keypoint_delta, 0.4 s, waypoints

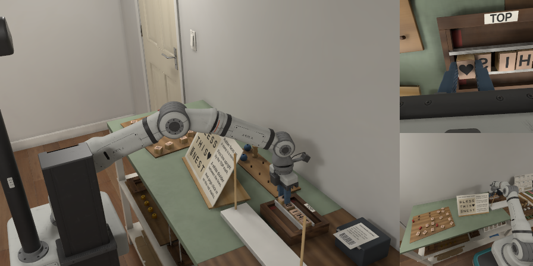R 254 909 1218, 7 100 3, 39 0 -92, 27. Base. Camera 978, -2 46 89, 100 5 0

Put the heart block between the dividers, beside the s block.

R511500493500501470479501520 B500500500
